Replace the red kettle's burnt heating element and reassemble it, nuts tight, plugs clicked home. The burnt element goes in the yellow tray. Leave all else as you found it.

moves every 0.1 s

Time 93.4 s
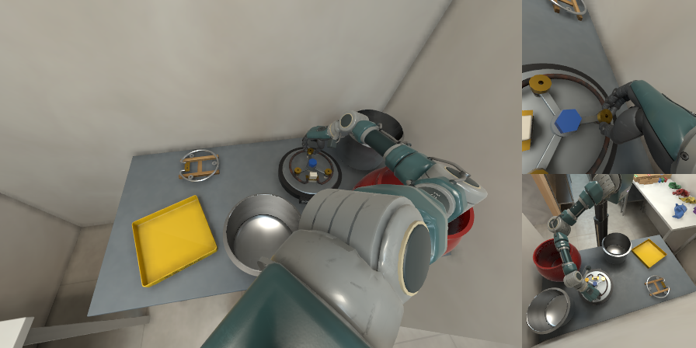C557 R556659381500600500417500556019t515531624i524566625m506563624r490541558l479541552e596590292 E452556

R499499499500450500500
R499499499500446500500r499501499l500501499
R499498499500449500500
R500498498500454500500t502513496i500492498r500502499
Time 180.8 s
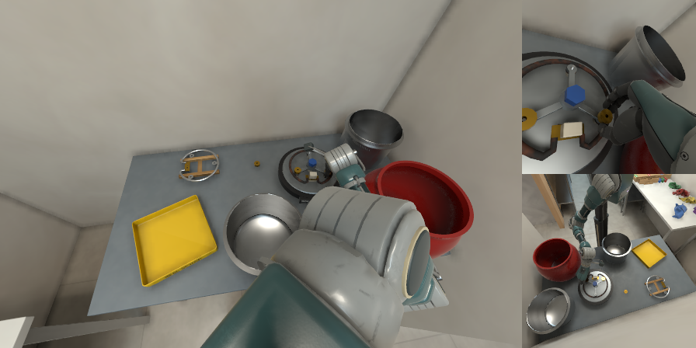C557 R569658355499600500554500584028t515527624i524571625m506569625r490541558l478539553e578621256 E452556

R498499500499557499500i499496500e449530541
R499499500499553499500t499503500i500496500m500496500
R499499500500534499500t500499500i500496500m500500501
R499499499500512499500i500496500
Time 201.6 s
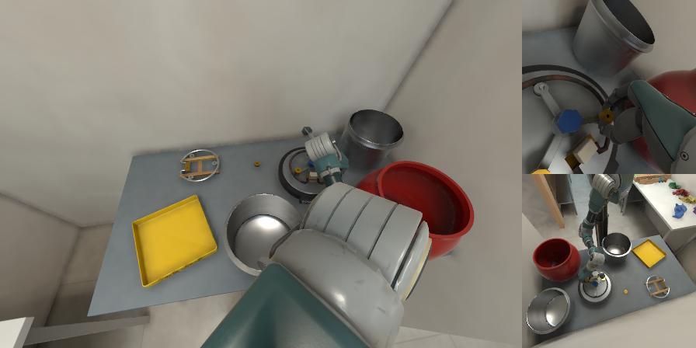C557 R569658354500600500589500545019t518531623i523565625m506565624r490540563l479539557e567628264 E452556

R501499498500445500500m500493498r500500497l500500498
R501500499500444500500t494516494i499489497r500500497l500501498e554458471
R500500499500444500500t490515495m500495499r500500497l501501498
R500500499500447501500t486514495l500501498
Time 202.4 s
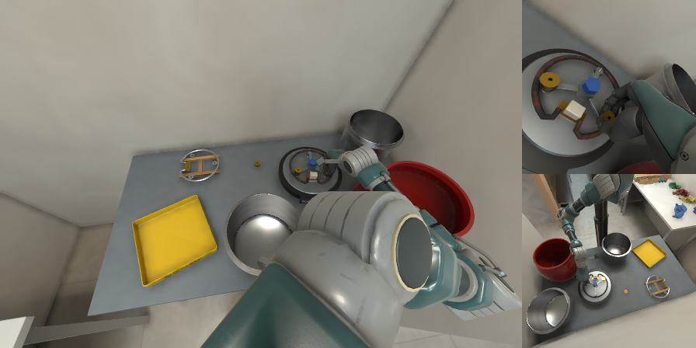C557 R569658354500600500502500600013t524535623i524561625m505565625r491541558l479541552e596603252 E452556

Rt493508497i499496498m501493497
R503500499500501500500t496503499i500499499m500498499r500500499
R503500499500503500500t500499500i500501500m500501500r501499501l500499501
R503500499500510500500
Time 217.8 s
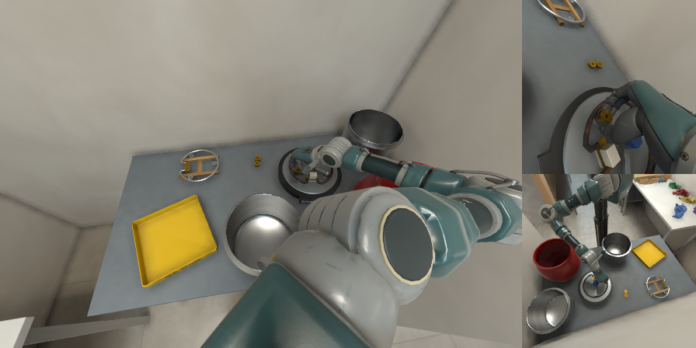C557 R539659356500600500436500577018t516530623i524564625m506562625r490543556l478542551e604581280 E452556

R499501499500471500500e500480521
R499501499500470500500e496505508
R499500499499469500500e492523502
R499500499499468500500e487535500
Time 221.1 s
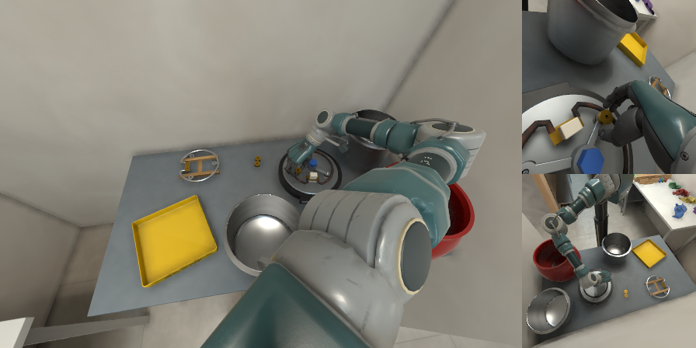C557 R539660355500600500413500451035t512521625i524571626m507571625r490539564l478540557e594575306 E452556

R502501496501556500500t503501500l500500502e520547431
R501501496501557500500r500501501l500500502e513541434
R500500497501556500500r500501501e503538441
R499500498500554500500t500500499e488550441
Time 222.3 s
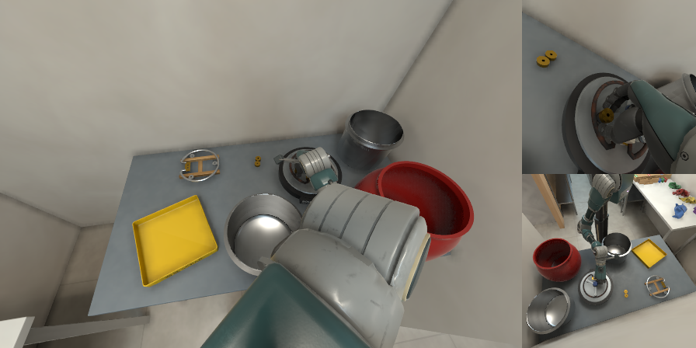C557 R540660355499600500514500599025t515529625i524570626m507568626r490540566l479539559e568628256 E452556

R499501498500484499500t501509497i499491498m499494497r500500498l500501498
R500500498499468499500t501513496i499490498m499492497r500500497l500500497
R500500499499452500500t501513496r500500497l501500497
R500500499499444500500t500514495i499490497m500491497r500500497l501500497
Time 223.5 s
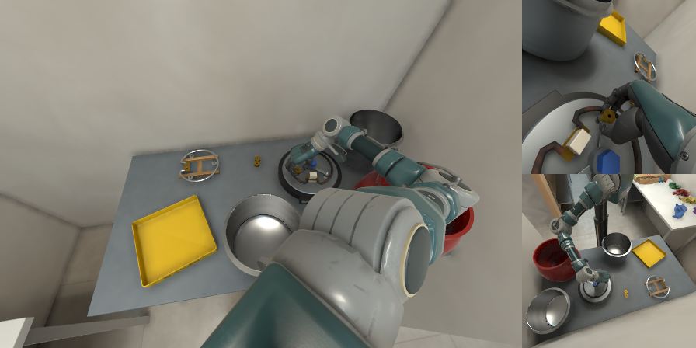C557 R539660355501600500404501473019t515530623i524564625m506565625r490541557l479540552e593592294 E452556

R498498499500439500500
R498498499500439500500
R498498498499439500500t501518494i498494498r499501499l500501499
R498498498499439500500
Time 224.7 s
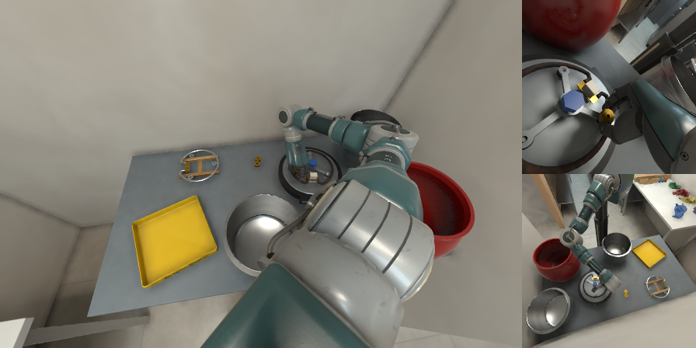C557 R539660355501600499529499404020t516530624i524565625m506565625r490543556l478542550e575587319 E452556

R499499498501504500500t500499500i500501500m499500500e500495503
R499499498501511500500t501499500i500501500m500501500e502492503
R499499499501522500500t500499500i500502500m500502500
R500500498501538501500t500498500i500503500m500503500
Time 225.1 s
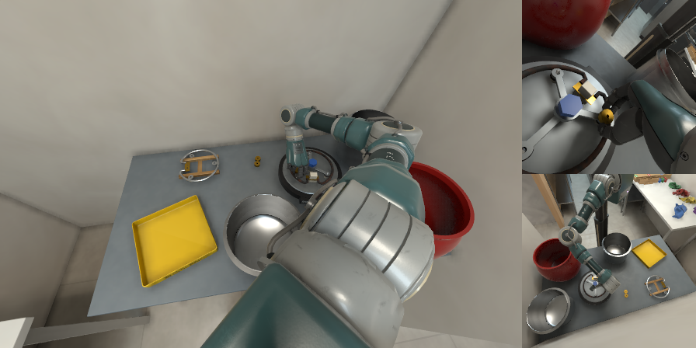C557 R538660355501600500514500401024t516528624i524567625m506566625r490542556l478542550e577584320 E452556

R501500498500551501500t500497500i499504500m500504500
R502500498500554500500e522496482
R501500498500551500500i499500500
R500500497501552500500t500498500i500499500r500499502l500499502
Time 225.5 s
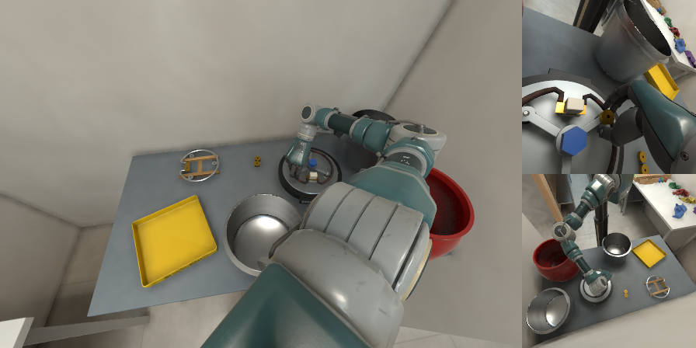C557 R539660355501600499446500416030t516525624i523570625m506570625r490542556l478542550e585582313 E452556

R500500497501556500500i501500500m500501500r500499503l501498505
R501500497501559500500t500498500i501501500r500499503l500499504
R502500496500560500500
R503500495500559500500t508499501r500500502l500500502
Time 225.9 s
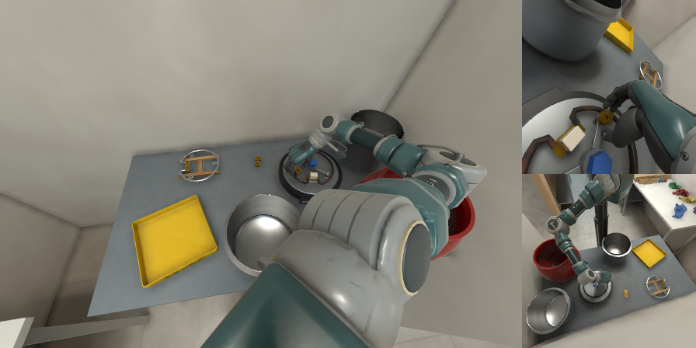C557 R539660355501600499402501481032t511523624i524570625m506571625r490540559l478540555e597586295 E452556

R502501496501557500500t507499501e515516447
R500500498501555500500t501500500i500501500m501500500r500500502e502533444
R498500498501554500500r500500502l500500502e485553441
R497501499501554500500t498500500r500500502e474556446
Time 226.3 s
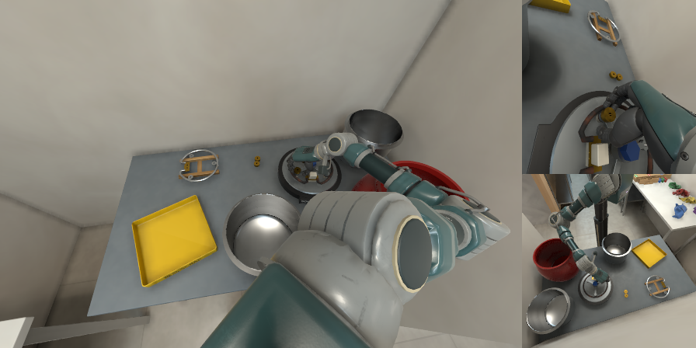C557 R540660355501600499417501556034t516522624i524571625m506571625r490540562l478540557e598598273 E452556

R497501499501555500500r500500502e464554456
R498501499500556500500t499502500i500499500m499500500r500500504l501499502
R498501499500559500500t500505500i500493500m500501500e437557474
R497500500500556499500i500494500r500500502
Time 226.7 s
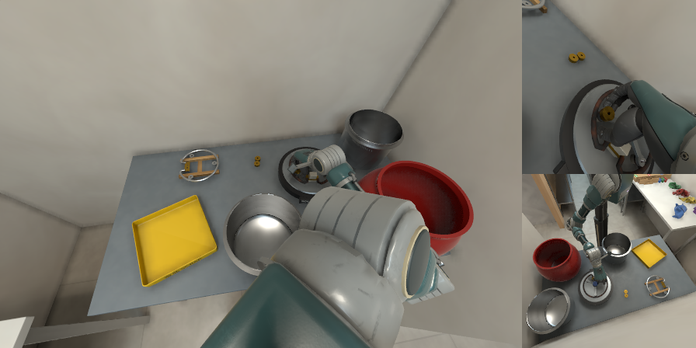C557 R540660355499600500482500598032t515524624i524570625m506572625r490540566l478539559e580620257 E452556

R497500499500537499500t500504500i500502500
R498500499500512499500t501504500i499503500
R500500499500492499500t500504500
R500500500500480499500t500501500i500498500m500499500
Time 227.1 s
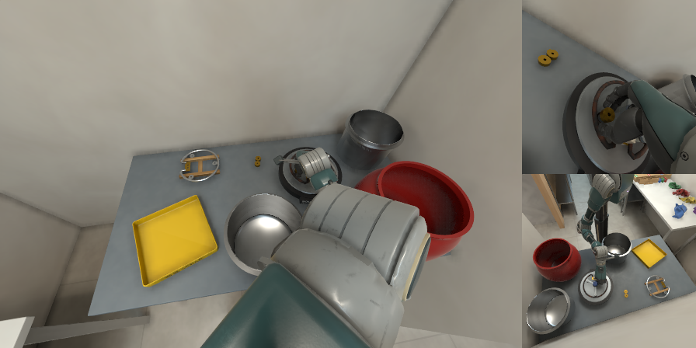C557 R540660355500600500509500600028t515529624i524572626m507572625r490540566l479539559e570627256 E452556

R500501500500463500500t500506498i500493499m500495499r500500498l500500499
R500501499499449500500t501514496i499490498m499492498r500500497l501500497
R501500499500444500500t502518494i499489497m499490497r500500497
R500499500500445501500r500500497l501501497e546444538
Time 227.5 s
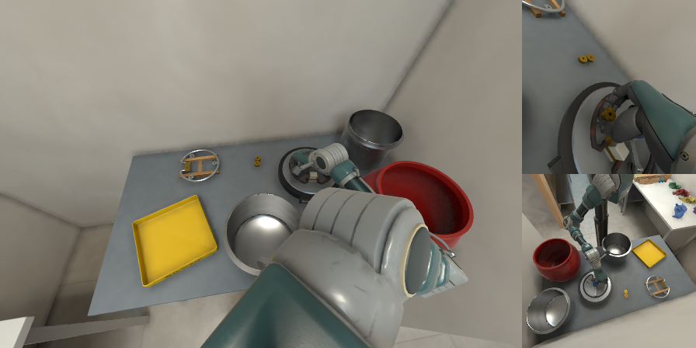C557 R540660355501600500450501586020t517533623i524568625m506568624r490540563l479539557e591609263 E452556

R499499500500447501500t500516494i499489497r500500497
R498499499499447501500t498517494r500500497l500500498e511471543
R498500499499445500500t498517494r500500497l500500498
R498499499500442500500l500500498
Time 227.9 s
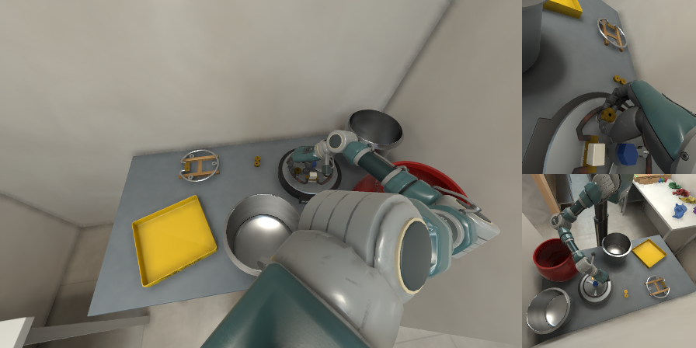C557 R540660355500600500408501539019t516533624i524567625m505567624r490540560l479540555e597596280 E452556

R497499499500440500500t500516494i499492498r500501497l500501498
R497499499500439500500t501518493i499491498l500501498
R497498500500439500500t500519493i499493498
R497498501500439500500t496519494r499501499l500501499
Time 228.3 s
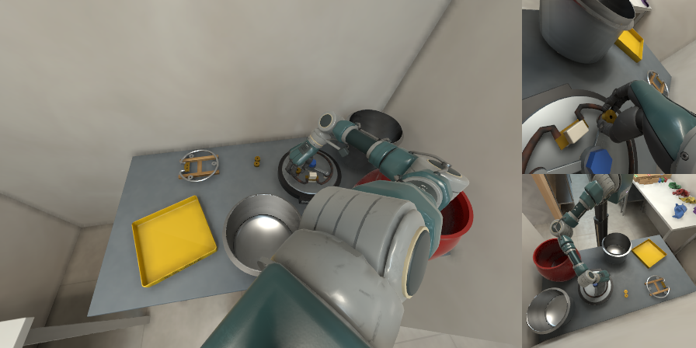C557 R539661355500600500415500448016t521533623i523562624m505566624r490541557l478541552e590590301 E452556

R497497502500439500500t492518494i500496499m501494498l500501499
R496497502500439500500t489516494m501493498r500501499
R494497502500439500500t487513495i500497500m500493498r500501499
R494497501500439500500t494513495i499495499
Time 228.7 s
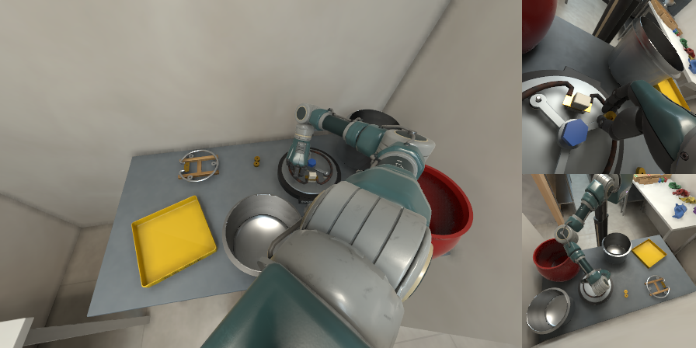C557 R539661355501600500483500402009t524538622i523560624m506565624r490542556l478542551e579586316 E452556

R493497500500449500500t494514495m500492498
R494497499500471500500t494515494i499494498r500501500
hold
Rt491512496i499495499
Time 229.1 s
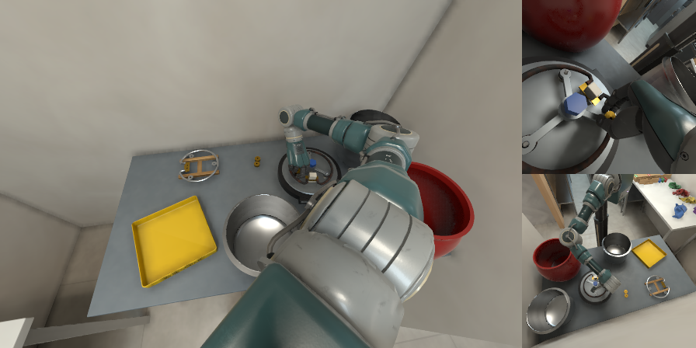C557 R539661355501600499529499404008t526539622i523559624m506564624r490543556l478542551e575586319 E452556

Rt491509497i499496499m500494498
Rt493508497i499498499m500495498
R494498498501501500500t492499499i500503500m500500499r500499502l501499503
R493498498501506500500t490489501i500509501m500505500r500498506l501497505e500495503
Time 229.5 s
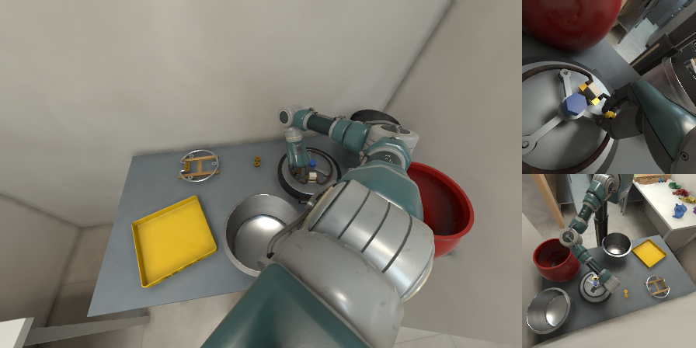C557 R539661355501600499528499404010t526537623i523561624m506565624r490543557l478542551e575587319 E452556

R494498498501514501500t490485502i501511502m500507501r500498509l501498507e502492503
R496499498502526501500t488487501m500507501
R500500498502543500500t491492500i500504500m500503501r500499504l500500504
R502500499501553500500t497497499e520495486
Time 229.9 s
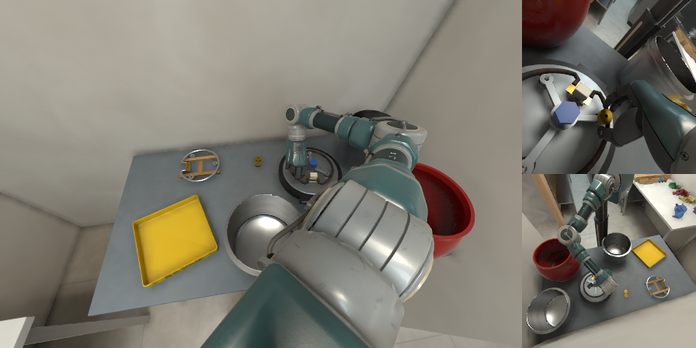C557 R538660355500600500493500400035t514521624i524571626m506572625r490541565l479539559e579583319 E452556

R502500499500553500500t501501500
R501500498500550501500
R500500497501552500500e527505467
R500500497501557500500
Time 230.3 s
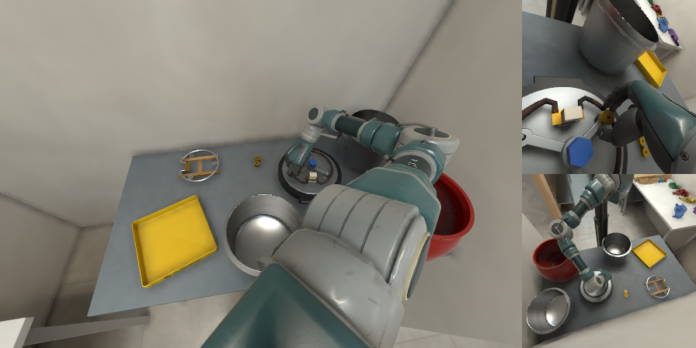C557 R538660355501600500427500431035t514522624i523572625m506572626r490540566l479539560e589582309 E452556

R501500497501560500500
R502500496500560500500t505501500e525513446
R503500494500559500500t511500501e520512447
R501501496501557500500e512518448
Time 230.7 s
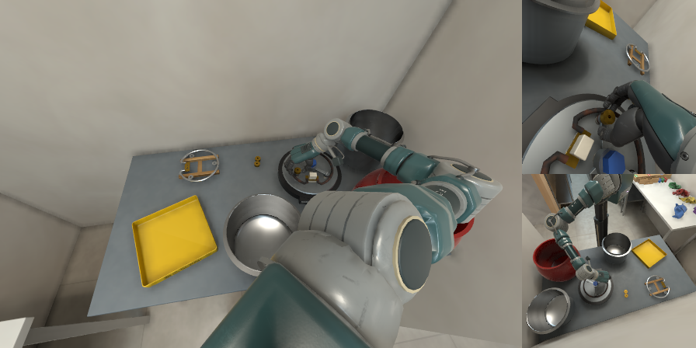C557 R539660355501600499400501498034t514522624i523572625m506572626r490540566l479539560e599587288 E452556

R499500498501554500500t501500500e497539444
R498500499501551500500t499500500e482553444
R498501499500552500500t498500500e473554451
R497501499500554500500e463553459
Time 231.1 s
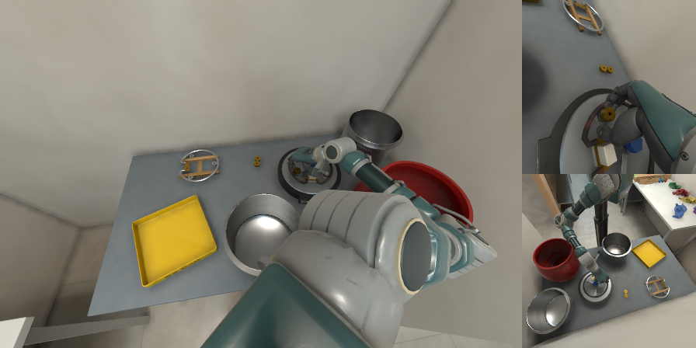C557 R539660355500600499432501574035t516522625i523572625m506572626r490540566l479539560e594604267 E452556

R497501499500557499500t499504500i500497500m500495500
R497500500501559499500t500505500i500501500m500497500
R497500500501553499500t500505500m500500499
R497500499500531500500t500505500i500501500
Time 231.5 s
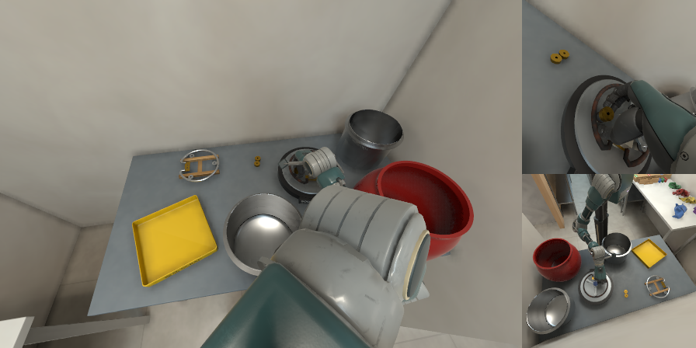C557 R539660355500600501505499600029t515527625i524572625m506569625r490540566l479539560e572625256 E452556

R498501499499508499500t500501500m500499500
R500501500499490499500t501505498i500497499m500495499r500500499l500500499
R500501499500477499500t501512496i499492499m500491498r500500497l500500497
R500501499500460500500t502519494i499489498m500489497l501500497
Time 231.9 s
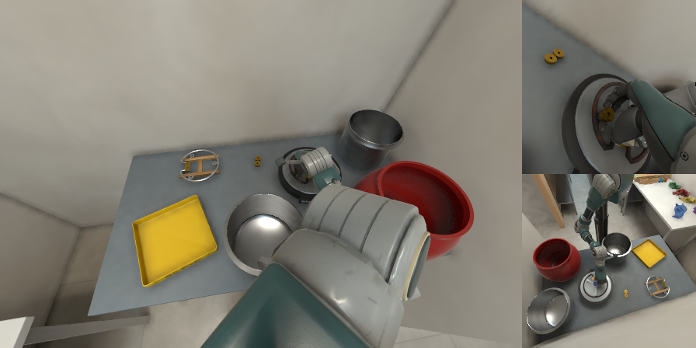C557 R539660355501600500499500600022t516532623i523569625m506567625r490540565l478539559e574624257 E452556

R499499499500447500500r500500497
R499499499499444501500t501516495i499491498m500490497r500500497l501501498e557441533
R498499499499446501500t500515495l500500498
R497499498500447501500r500500497l500500498e523459542
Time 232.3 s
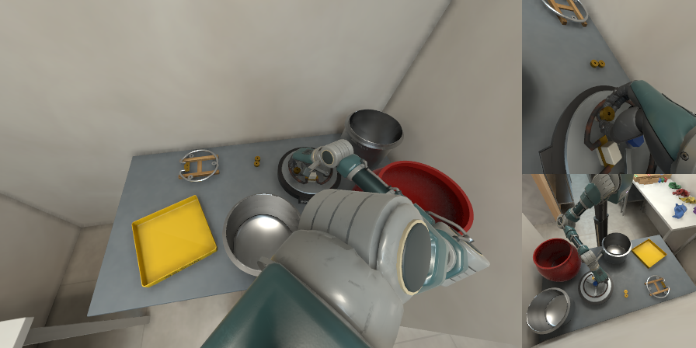C557 R539660355501600500432501573019t516533623i523569625m506566625r490540561l479540555e595602268 E452556

R497499498500447500500r500500497l500500498
R497500497499445500500
R497500497499441500500t501516494r500501498l500501498
R497499497499438501500
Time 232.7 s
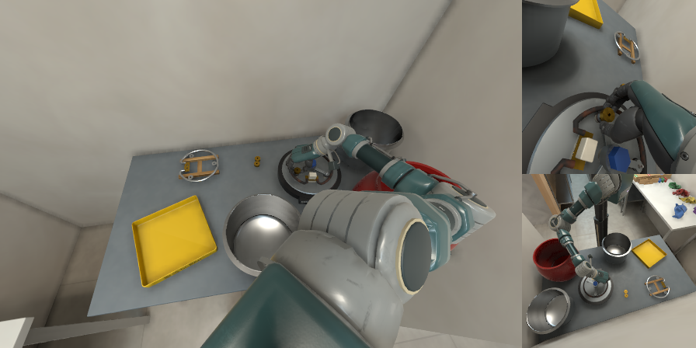C557 R539660355501600501400501506019t515532624i523567625m506565625r491540558l479540553e596593286 E452556

R497499496498438500500
R497499496498438500500i500494498m500493497r499501499l500501498
R498499496499438500500
R499498497499439500500
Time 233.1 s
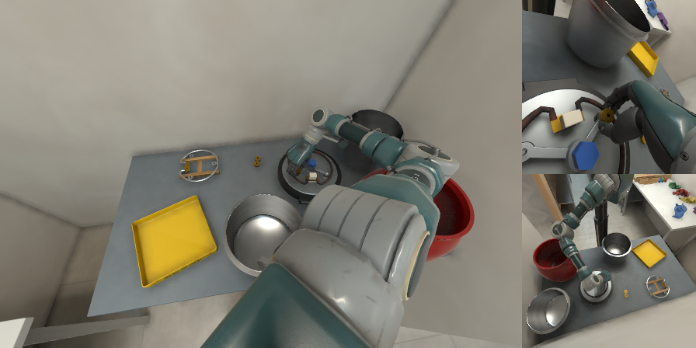C557 R538660355500600501431501428019t517531624i523566624m506564624r490541557l478541551e587587307 E452556

R499498497499439499500t499518494r500501499
R500498498499439499500
R500497498499439499500t500520494i499493499m500493498r500502499
R500497498499453499500
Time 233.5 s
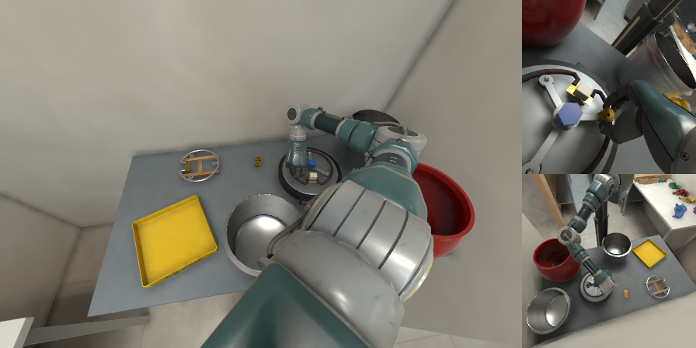C557 R538660355500600501509501400019t516532624i524567625m506565625r490542556l478542551e578586318 E452556

R501498498499477499500
R501498498499494500500m500491496
hold
Rt500518494
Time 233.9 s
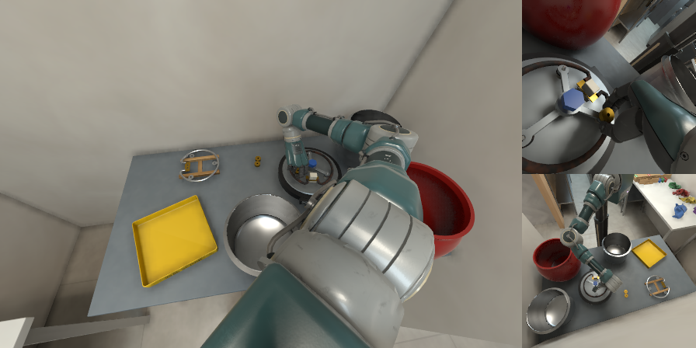C557 R538660355500600500530500404019t516532624i524567625m506565625r490543556l478542551e576587320 E452556

Rt500509497i500496499m500496498
R501499497501502499500t501500500i500501500m500500501
R501500497501508500500t500499500m500501500e502493503
R501499497500516500500t500499500i500502500m500502500
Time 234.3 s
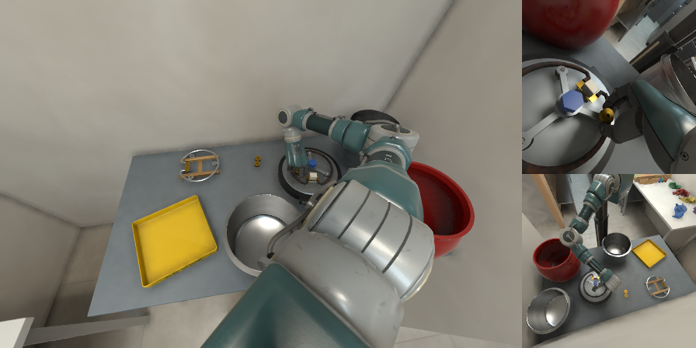C557 R538660355500600500528500404022t516530624i524568625m506565625r490543556l478542551e576585320 E452556

R501500498500528500500t500500499i500503500m500503500
R501500498500539500500t501499500i500504500m500504500
R501500498501548500500t501495500i500504500m500504500r500499502l500499501
R500500497501553500500t501494500i500501500m500504500r500498506l500498505e524494480
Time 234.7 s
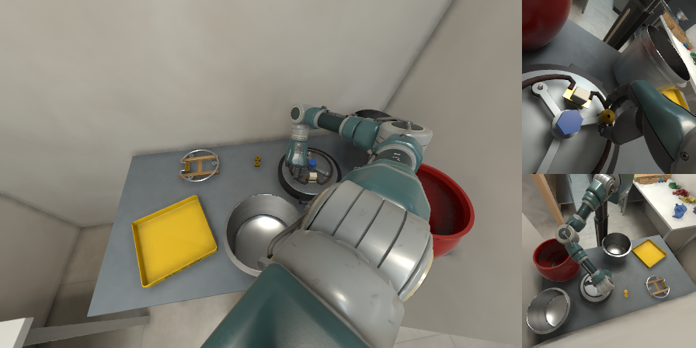C557 R538660355501600500477500403029t515526624i524572625m506569625r490543556l478541551e581582318 E452556

R500500498501556501500r500498504l500499504
R500500498500559501500t500498500m500501500r500497504l501499506
R501500498500560501500r500498504
R501500497500561500500t501501500l501499504
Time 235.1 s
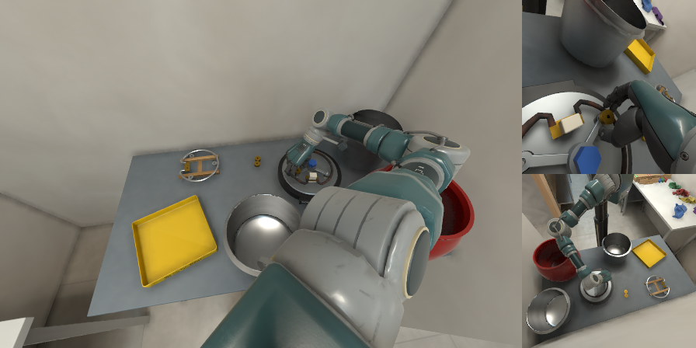C557 R538660355500600500414500449035t510521624i524572625m506572625r490539562l479539557e592583304 E452556

R502500496500561500500l500500502
R503500494500559500500t511500501r500501502
R503501492500557500500t516498502e513517446
R500501496501554500500t506499501e497540443
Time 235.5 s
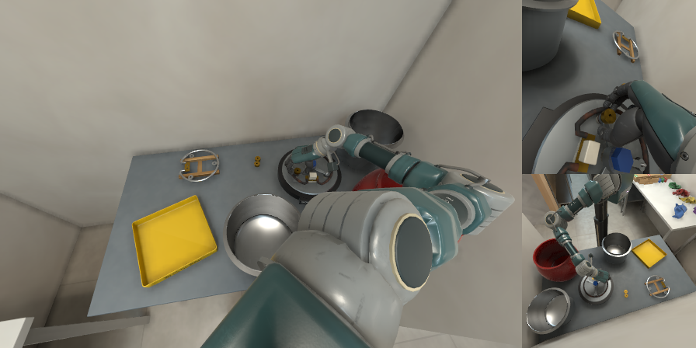C557 R539660354501600499404501529034t516523624i524572625m506572625r490540565l478539559e601588283 E452556

R498500499501552500500t499500500e482555443
R498501500501552500500e472554451
R499501500500554500500
R498501500500556500500t499504500i500497500m500496500e450555467
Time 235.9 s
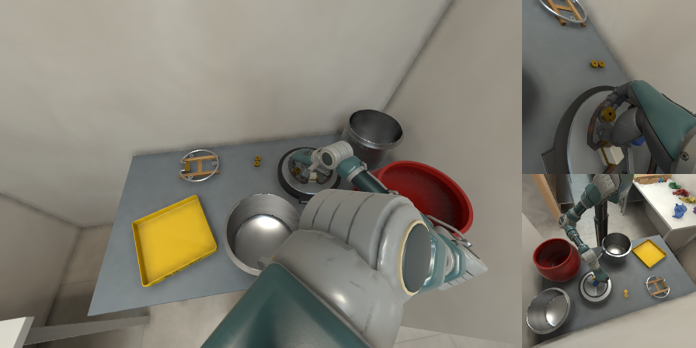C557 R539660354500600500449500586034t516523624i524571625m506572625r490540566l478539559e591609263 E452556

R498501500500558499500t499505500i500501500m500499500
R497500499500552499500i500501500m500501500
R497500499500531499500t501504500
R497501499500508499500t502503500
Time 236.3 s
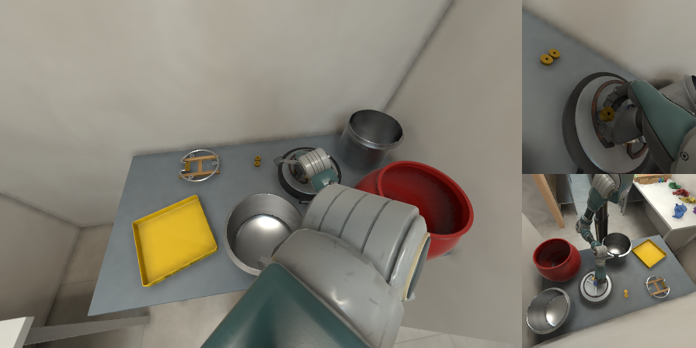C557 R539660354500600500513500599029t514528624i524572625m506572625r490540566l478539559e569627256 E452556

R500501500500490499500t501501500i500499500m500498500
R501501500500477500500t502508498i499495500m500494499r500500499l501500499
R501501500500460500500t502516495i499491498m500491497r500500497l501500497
R500501499499447500500t501519494i499490498m500490497
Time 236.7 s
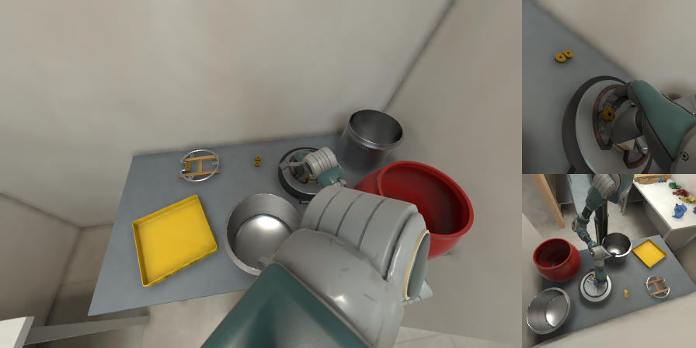C557 R539660355500600500484500599021t516533623i523568625m506568625r490540564l479539558e580620257 E452556

R499500500500443500500r500500497l501500497e558439535
R499499500500445501500i499492498m500491497r500500497l501500498e542445541
R498499499500447501500t500516495i499492498m500490497l500500498
R498500499500448500500r500500497l500500498e509473542
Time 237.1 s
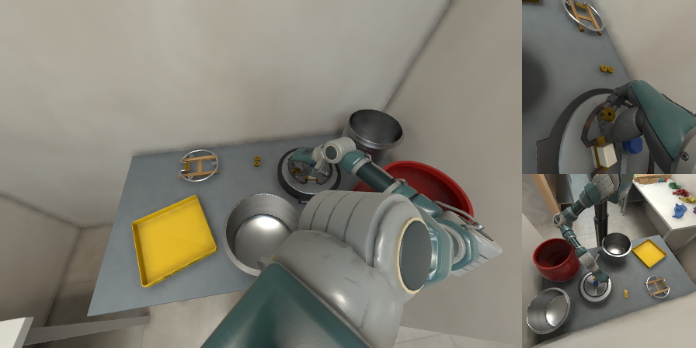C557 R539660355501600500420501560020t517533623i523568625m506567625r490540561l479539555e598598272 E452556

R498500499500446500500
R497500498499443500500t500517494m500491497r500501497l500501498
R497500498499440500500
R497499498499439500500
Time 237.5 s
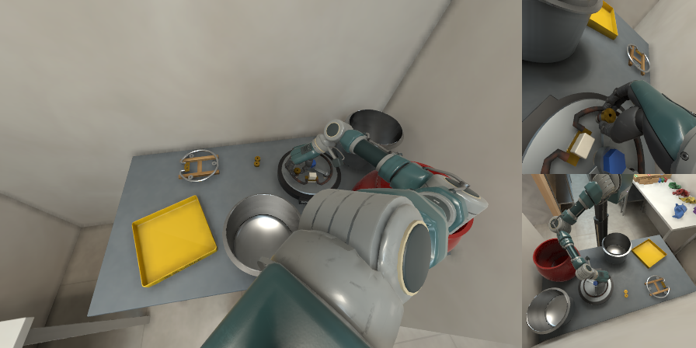C557 R539660355501600500401501486019t517532624i523566624m506566625r490541558l479540553e595593290 E452556

R497499499499438500500t499521493r499501499l500501499
R497498500499438500500
R497498501500438500500t491519493m500493498r500501499l500501499
R497498501500439500500t486518493r500501499
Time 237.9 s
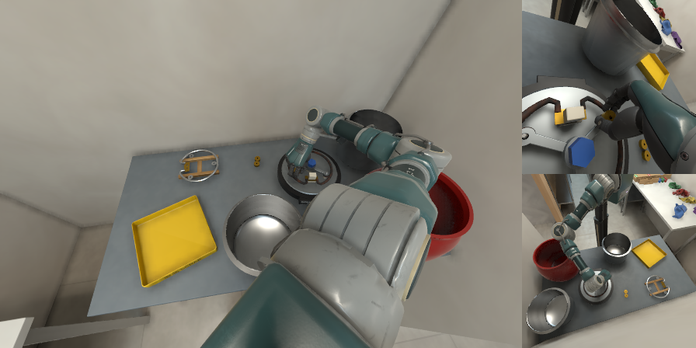C557 R538661354501600500446500416010t527538623i523562623m506564624r490541557l478541552e585587311 E452556

R497497501500439500500t484515494i500497500m500492497r500502499
R496497502499439500500t491512495i500496499
R494496501499451500500
R494496500500474500500
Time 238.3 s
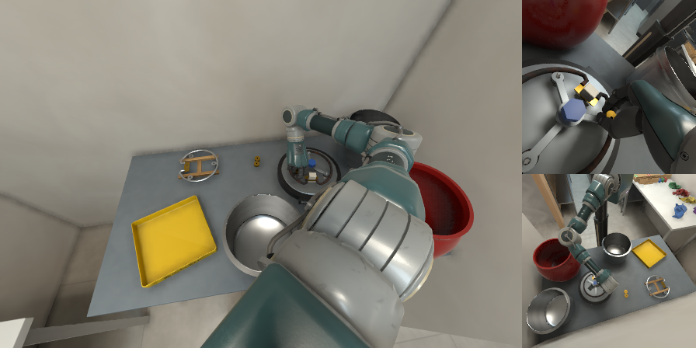C557 R538661354501600499522499402005t528542621i523561623m506564624r490543556l478542551e576586319 E452556

hold
hold
hold
Rt490509497m500492498
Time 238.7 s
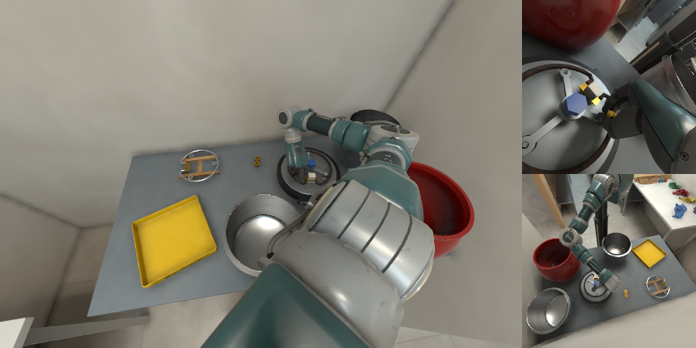C557 R538661355500600499528499404005t527542621i523560623m506564624r490543556l478542551e575587319 E452556

hold
Ri500497500
R497497499t493506498i500499500m500494497r500500501
R495498498t492496501i500504501m500499499r500499502l501499503e498499503
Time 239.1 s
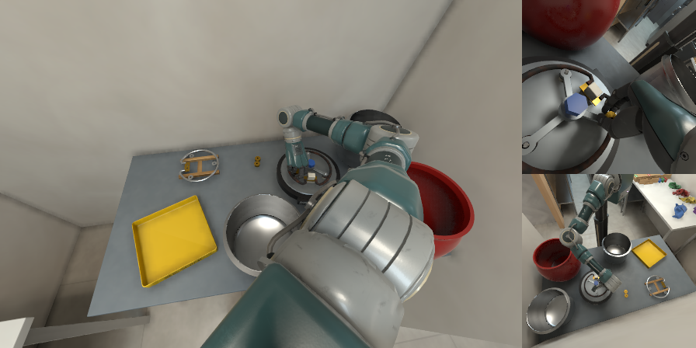C557 R538661355500600500528499404006t526541622i523560624m506564625r490543556l478542551e575587320 E452556

R495498498501506500500t490485503i500510502m500505500r500499505l501497505e499494504
R496498499501514500500t489482502i500511501m500507500r500498505l500498504e502493502
R497499499501526501500t488482502i500507501m500507500e506495498
R499500498500537501500t490489500r500500502l500500502
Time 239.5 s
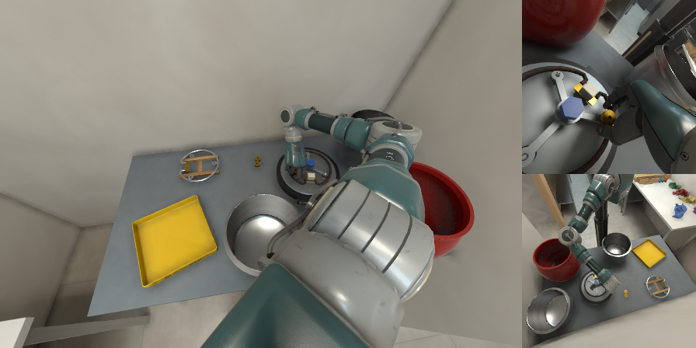C557 R537660355500600500510500400032t517524624i523571625m506570625r490541561l478539556e577584320 E452556

R502499498500546500500t497497500m500501500r500500502
R502499498500552500500t500501500r500500502l501500502e523495482
R501499498501555500500t502503500r500500502
R500500497501557500500r500500502l500500502
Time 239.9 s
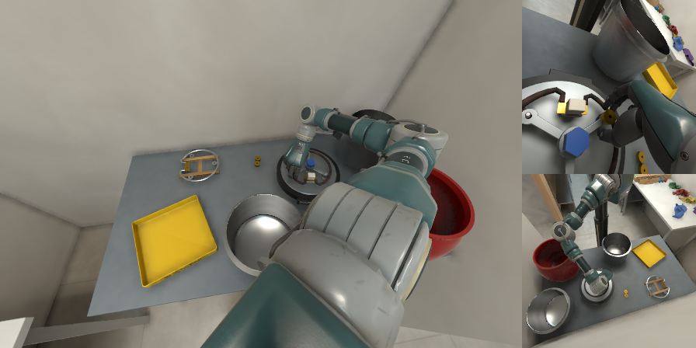C557 R537660354501600500443500418035t514521624i523571625m506571625r490541564l479539558e586581313 E452556

R500501497501559500500i501501500
R502501497500560501500l500500501
R503501496500561500500t506501500r500499501
R503501494500560500500t511500501e518521441
